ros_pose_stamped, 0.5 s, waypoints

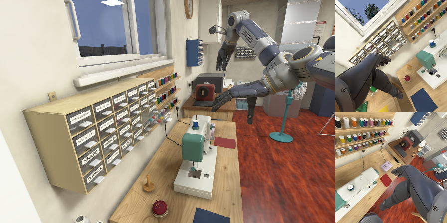R 527 -273 205, 5 10 -99, 33 -94 -8, 96, tips 15 -12 123, 21 106 124, 4 106 125, -13 107 122, -28 104 102. L 468 111 95, 28 -9 -96, -94 18 -29, 96, tips 15 12 123, 21 -106 124, 4 -106 125, -13 -107 122, -28 -104 102. Camera 493 675 306, 33 -88 -34, -94 -33 -5
right_pose: {position: {x: 0.5270, y: -0.2728, z: 0.2047}, orientation: {x: -0.985, y: -0.165, z: -0.031, w: 0.044}}
right_gripper: {position: 0.0960}
right_thumb: {thumb_x: 0.0149, thumb_y: -0.0120, thumb_z: 0.1231}
right_index: {index_x: 0.0211, index_y: 0.1056, index_z: 0.1242}
right_middle: {middle_x: 0.0039, middle_y: 0.1063, middle_z: 0.1253}
right_ring: {ring_x: -0.0126, ring_y: 0.1067, ring_z: 0.1216}
right_little: {little_x: -0.0281, little_y: 0.1043, little_z: 0.1022}
left_pose: {position: {x: 0.4677, y: 0.1107, z: 0.0946}, orientation: {x: -0.627, y: 0.765, z: -0.123, w: 0.081}}
left_gripper: {position: 0.0960}
left_thumb: {thumb_x: 0.0150, thumb_y: 0.0120, thumb_z: 0.1231}
left_index: {index_x: 0.0211, index_y: -0.1057, index_z: 0.1242}
left_middle: {middle_x: 0.0040, middle_y: -0.1062, middle_z: 0.1253}
left_ring: {ring_x: -0.0126, ring_y: -0.1069, ring_z: 0.1215}
left_little: {little_x: -0.0282, little_y: -0.1044, little_z: 0.1022}

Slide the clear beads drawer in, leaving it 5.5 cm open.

right_pose: {position: {x: 0.5273, y: -0.2735, z: 0.2045}, orientation: {x: -0.985, y: -0.165, z: -0.032, w: 0.044}}
left_pose: {position: {x: 0.6184, y: 0.0193, z: 0.0089}, orientation: {x: -0.620, y: 0.732, z: -0.216, w: 0.183}}
left_index: {index_x: 0.0211, index_y: -0.1056, index_z: 0.1242}
